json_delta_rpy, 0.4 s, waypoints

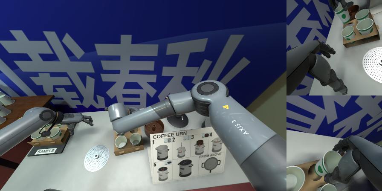R 495 123 177, 1 -1 -100, 88 -47 1, 65, tips 17 7 123, 27 89 124, 6 90 124, -13 41 66. L 401 424 168, -1 0 -100, -73 69 1, 94, tips 17 8 123, 29 -102 124, 6 -102 125, -13 -41 66. Base. Camera 134 11 709, 75 9 -66, 12 -99 0

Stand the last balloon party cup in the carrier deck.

{"right": {"position": {"x": -0.8, "y": -0.8, "z": -31.6}, "rotation": {"roll": 0.2, "pitch": 0.0, "yaw": 0.0}, "grip": 0.66, "thumb": {"thumb_x": 0.7, "thumb_y": 2.0, "thumb_z": 0.1}, "index": {"index_x": 0.0, "index_y": -1.3, "index_z": 0.1}, "middle": {"middle_x": 0.0, "middle_y": -0.7, "middle_z": -0.3}, "ring": {"ring_x": -0.1, "ring_y": 0.0, "ring_z": -0.7}}, "left": {"position": {"x": -0.6, "y": -0.4, "z": -1.0}, "grip": 0.97, "thumb": {"thumb_x": 0.1, "thumb_y": 0.0, "thumb_z": 0.1}, "index": {"index_x": -0.1, "index_y": 0.1, "index_z": 0.0}, "middle": {"middle_x": 0.0, "middle_y": -0.2, "middle_z": 0.0}, "ring": {"ring_x": -0.1, "ring_y": 0.0, "ring_z": -0.8}}}
